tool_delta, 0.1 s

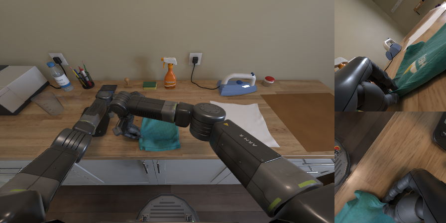R -139 543 321, 58 82 1, -82 57 4, 0, tips 14 40 125, 21 54 126, 4 53 125, -13 50 122, -28 51 109. L -135 544 537, 57 78 26, -79 60 -7, 0, tips 15 -38 125, 22 -53 126, 4 -53 125, -13 -50 122, -28 -51 110. Base. Head 0 48. Camera 1480, 0 74 67, 100 0 0

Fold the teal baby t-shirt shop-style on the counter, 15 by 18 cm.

R500500500500500500520t501487500i500514500m500513500r500516500l500514500 L500500500500500500521t500511499i499484500m500487500r500484500l500481500 B500500500 E499499
